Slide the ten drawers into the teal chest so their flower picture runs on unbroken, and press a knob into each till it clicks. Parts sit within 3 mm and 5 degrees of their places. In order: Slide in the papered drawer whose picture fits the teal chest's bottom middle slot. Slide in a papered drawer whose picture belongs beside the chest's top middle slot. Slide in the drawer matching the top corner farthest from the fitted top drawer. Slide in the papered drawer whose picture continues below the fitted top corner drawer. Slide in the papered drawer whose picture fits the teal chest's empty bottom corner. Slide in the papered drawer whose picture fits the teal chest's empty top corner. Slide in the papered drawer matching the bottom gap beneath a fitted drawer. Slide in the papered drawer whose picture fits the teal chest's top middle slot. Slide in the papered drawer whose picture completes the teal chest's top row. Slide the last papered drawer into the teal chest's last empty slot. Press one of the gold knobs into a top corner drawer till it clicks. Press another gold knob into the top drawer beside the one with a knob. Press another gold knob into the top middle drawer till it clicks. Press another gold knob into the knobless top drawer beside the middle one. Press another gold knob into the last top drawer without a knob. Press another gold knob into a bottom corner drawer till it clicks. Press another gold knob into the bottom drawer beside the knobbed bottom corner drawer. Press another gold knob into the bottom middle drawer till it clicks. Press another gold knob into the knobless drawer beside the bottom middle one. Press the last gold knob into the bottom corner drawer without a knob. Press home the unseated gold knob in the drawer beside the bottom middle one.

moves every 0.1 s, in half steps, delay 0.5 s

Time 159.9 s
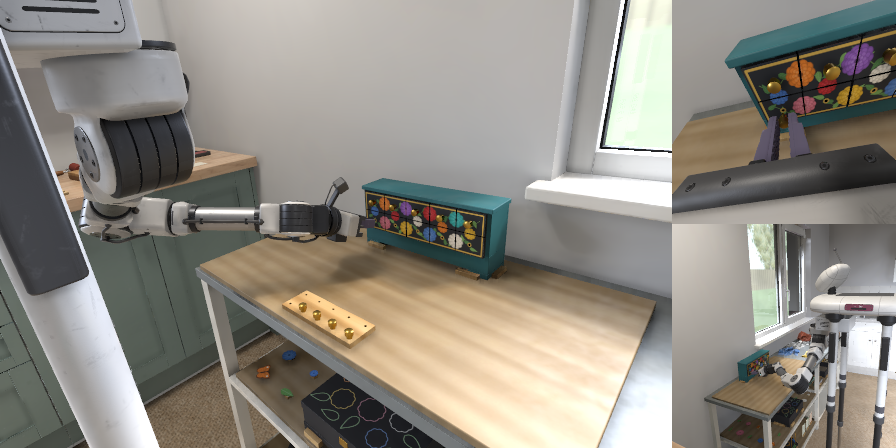C522 R514587466566534567571500429013e386555421

R504500504498500498500
R506498504
hold
R504500504
R504500506
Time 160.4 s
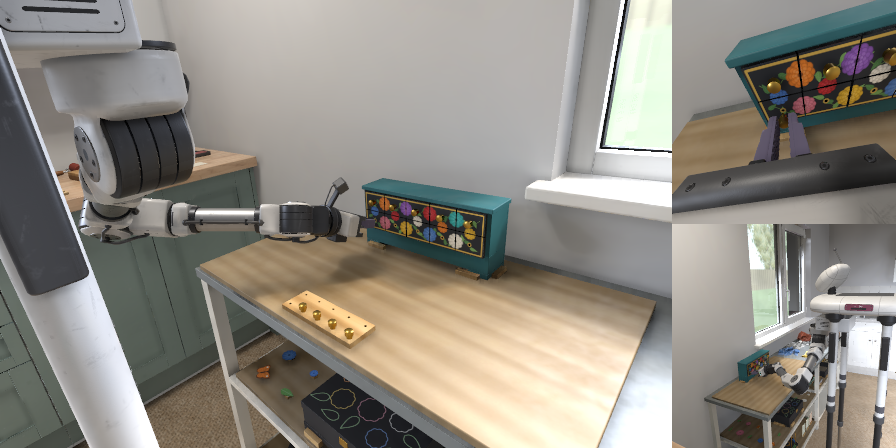C522 R514587466566534567571500429013e386555421

R506500506
R507500508
R509500507
R509500507
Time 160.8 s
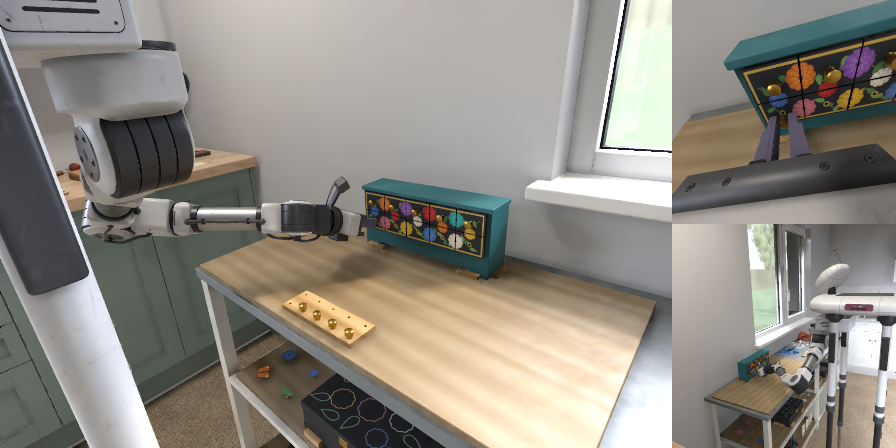C522 R515587466567534566571499429013e387555422

hold
hold
R502500502
R500500500502500500515
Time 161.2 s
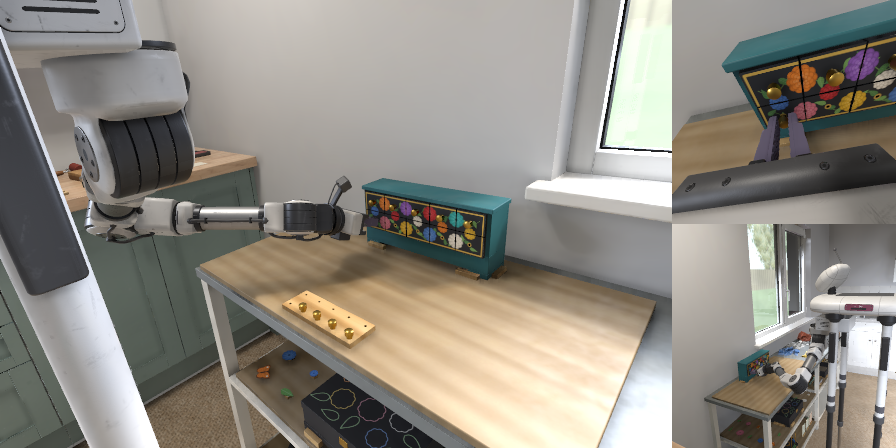C522 R516587468567534566571499429013e388555423

hold
R500500500500500500500
hold
R498500498
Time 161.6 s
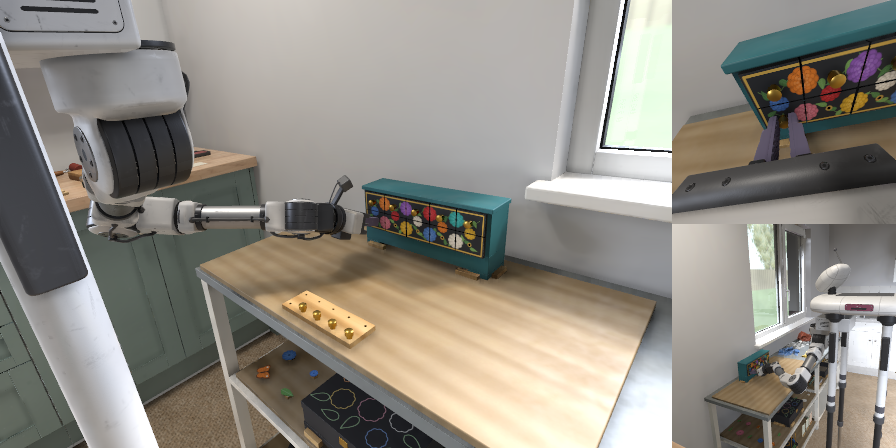C522 R517587468566535566571499429013e388555423

R487502487496500502500e490484501
R472504470491500509500e480464503
R452508445478500524500e473422520
R438514424463500537500e479384536
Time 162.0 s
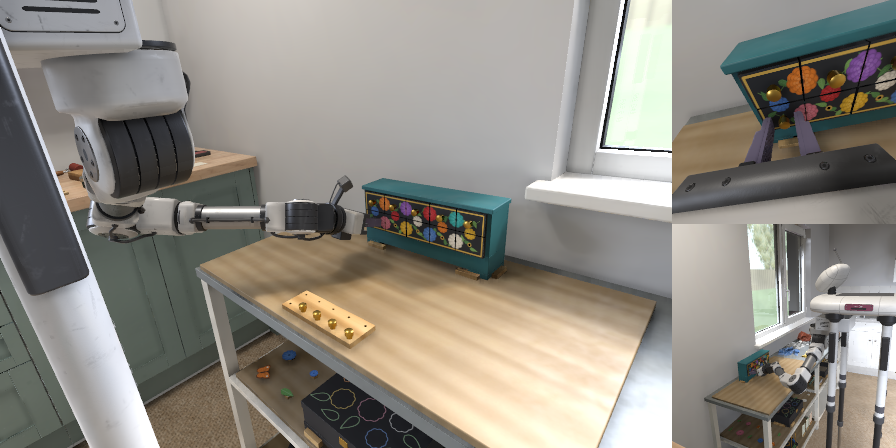C522 R517587468566534566571499429028e388555423

R438520414453500548500e502362552
R443522412450500552500e530362558
R449522411446500554500
R451520411446500556500
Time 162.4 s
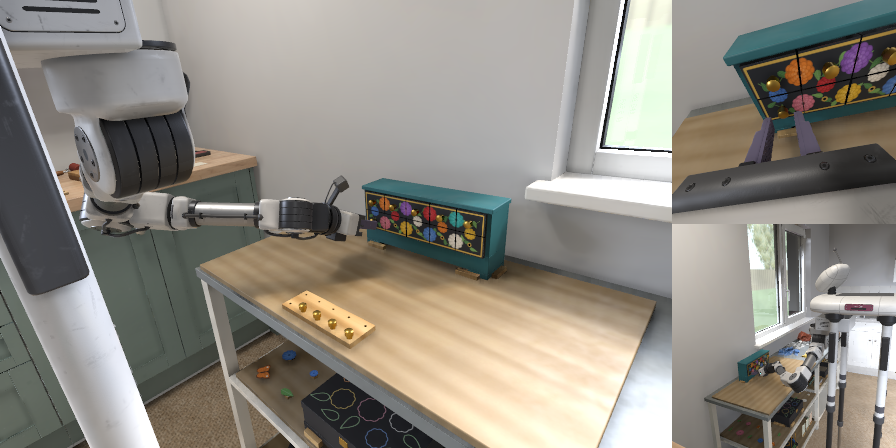C522 R511588461563545563571499430028e384547424

R453516409444500556500
R453514405444500556500
R452510397444500554500e573468535
R452506389446500552500e572492531
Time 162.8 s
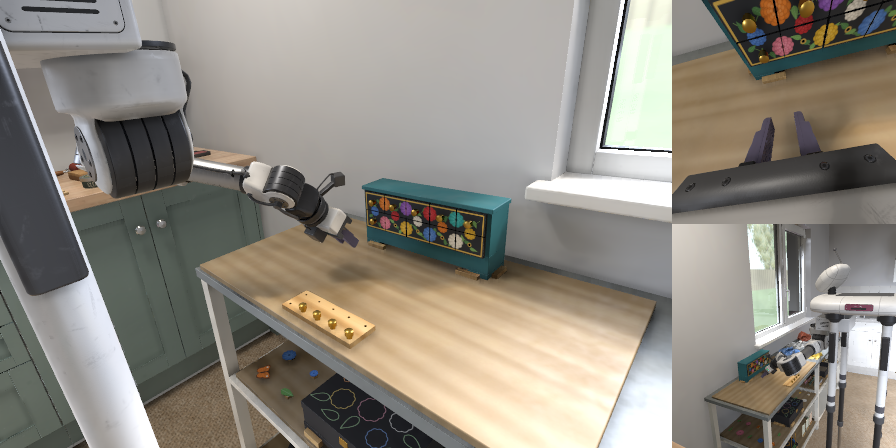C522 R500591445544578544571499430028e386526432

R452502385451502548500e562508528
R454498389461502539500e554520520
R464498416478500524500e529516512
R478502449e510508505
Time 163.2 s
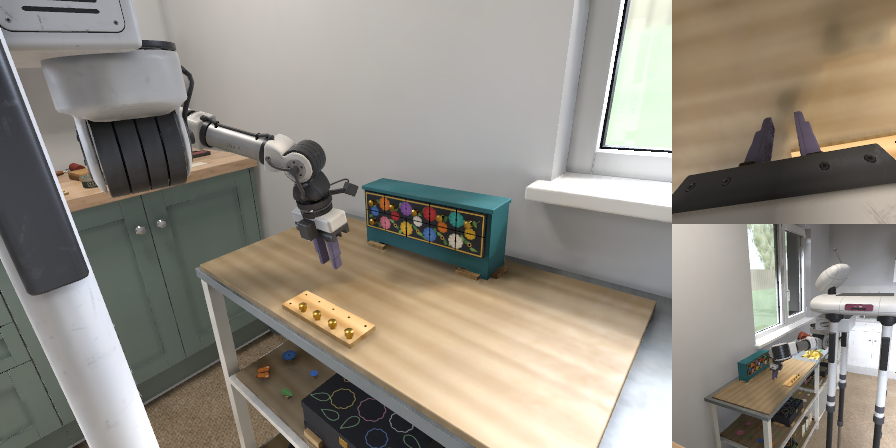C522 R489595426508599508571500430028e399510441

R490502479e502506500
R497502492498500500500e500502500
hold
hold
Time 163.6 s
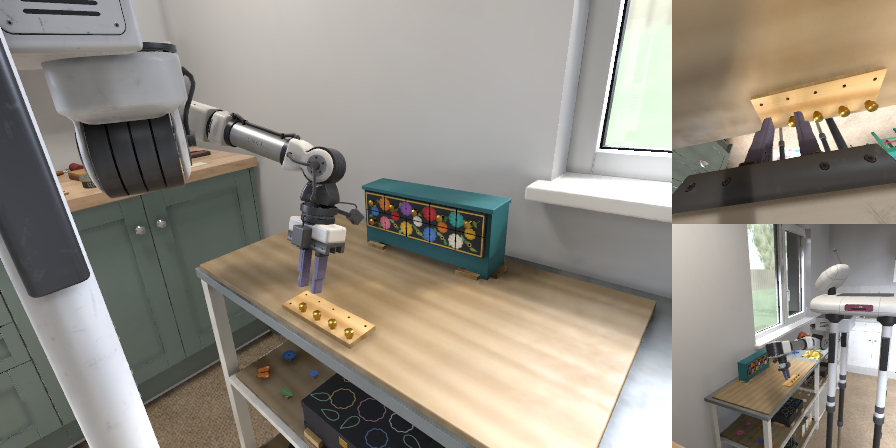C522 R479595402476594477571500429028e413511447

R502512500
R502522502
R502526500
R500520500
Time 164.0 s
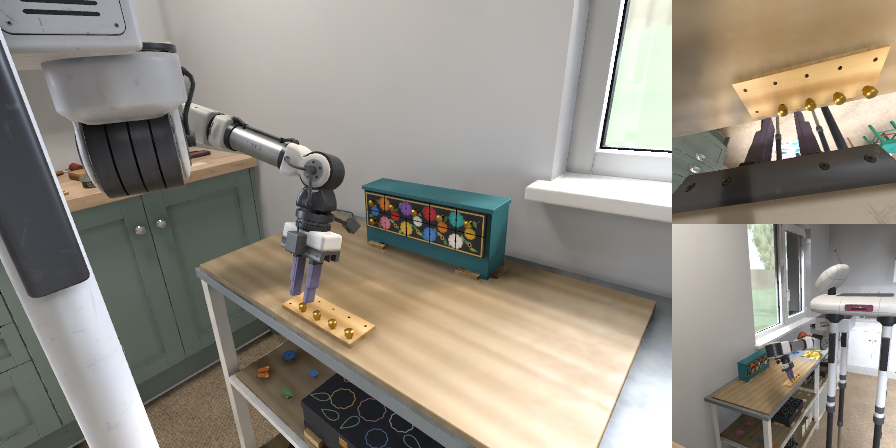C522 R477595399476594476571500429028e413511447

R500512500
R500506500500500500472
hold
hold
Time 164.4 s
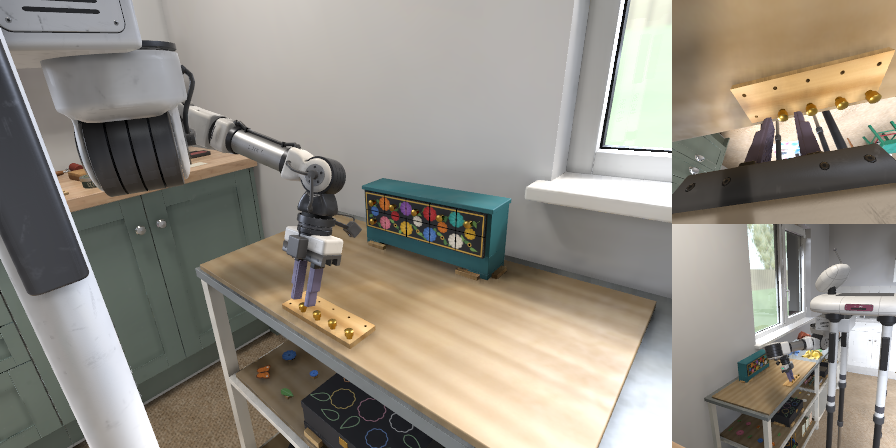C522 R478599399476594476571500430028e414513448

hold
hold
hold
hold
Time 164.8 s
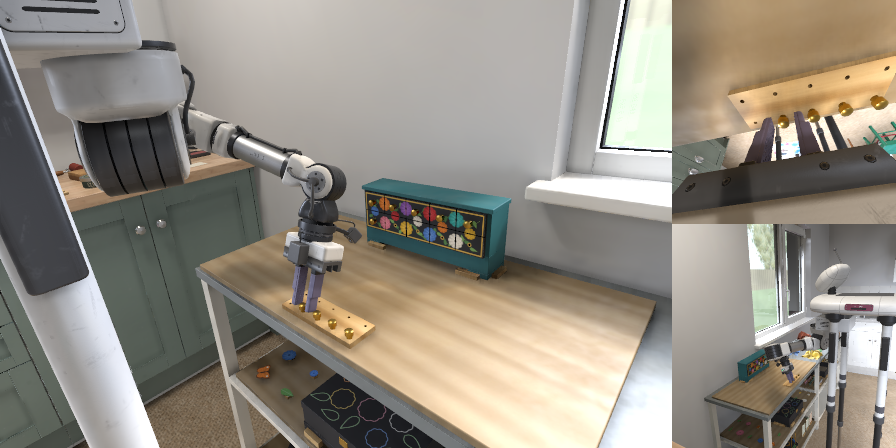C522 R478601399476594476571500429028e414515448

hold
hold
R500490500
R500478502
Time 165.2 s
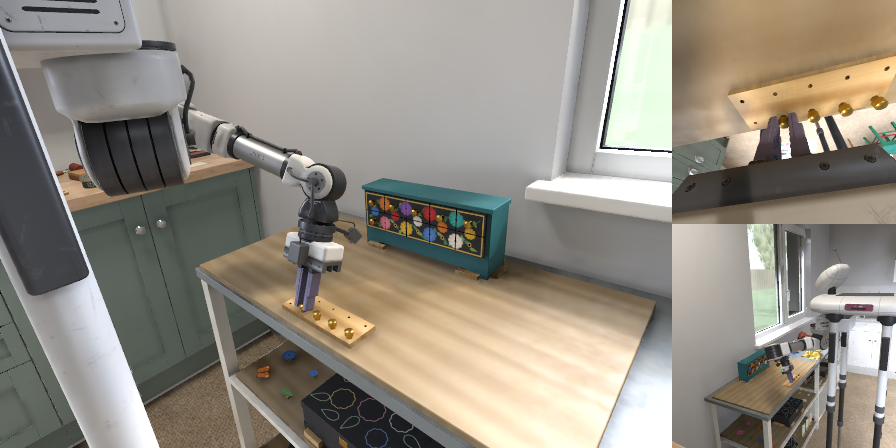C522 R478601399476594476571500429014e414515448

R505474510504500496500
R514476521509500489500
R534480552522500478500
R552484582534500467500
R568490601543500459500e471482488
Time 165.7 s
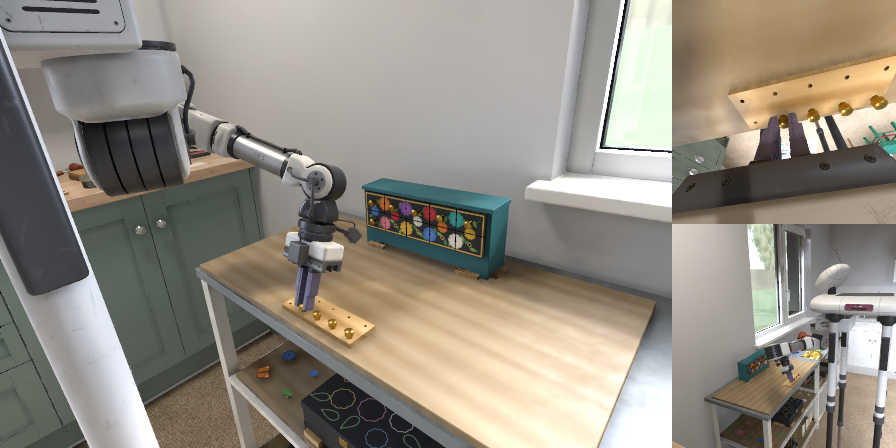C522 R478599399476594476571500429013e414513448

R576494607549500452500e473498488
R578496603550500448500e469514488
R575496595550502448500
R573494587550502448500
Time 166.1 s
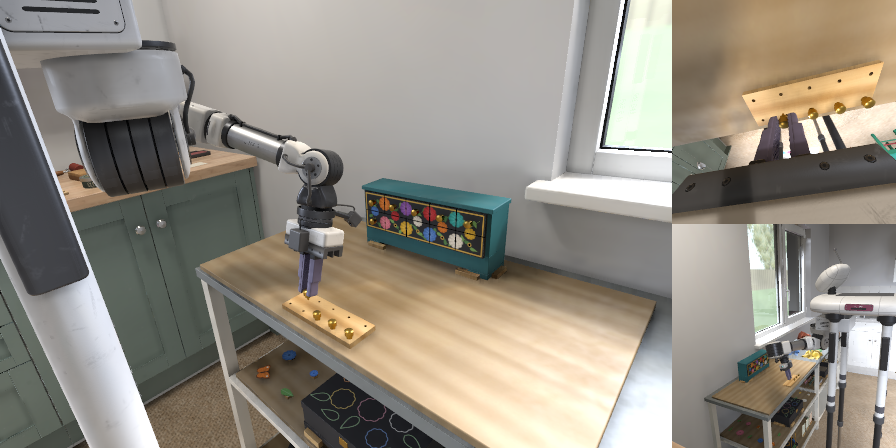C522 R483594407487598487571500429013e410509446

R572492579551500450500
R569490573549500450500e483596483
R569486565549500452500e487602481
R566480557547500452500e492604476
